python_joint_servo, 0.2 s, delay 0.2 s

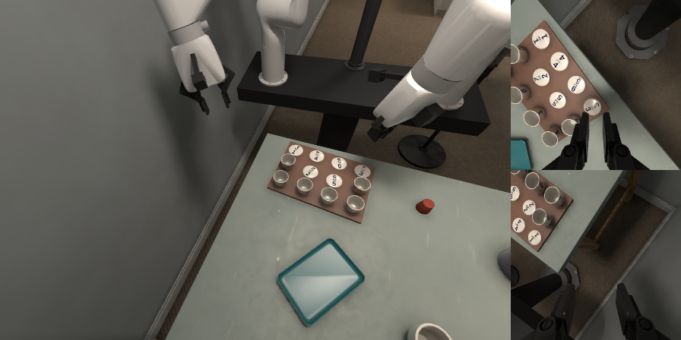R joints -11 -8 -2 130 24 53 -54, 511 -368 165, 20 29 -94, 49 -86 -17, 49. L joints 21 8 8 113 14 57 -114, 492 47 142, -6 -21 -97, -70 70 -11, 16. Camera 943 -96 560, -52 -22 -82, -29 95 -7
right.servo_j([-0.184, -0.142, -0.037, 2.262, 0.416, 0.929, -0.947])
right.gripper.move(0.049)
left.servo_j([0.365, 0.144, 0.139, 1.964, 0.238, 0.997, -1.995])
left.gripper.move(0.016)

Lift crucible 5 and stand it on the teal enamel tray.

right.servo_j([-0.101, -0.114, -0.062, 2.365, 0.767, 0.813, -1.405])
left.servo_j([0.351, 0.235, 0.128, 1.919, 0.350, 0.927, -1.824])
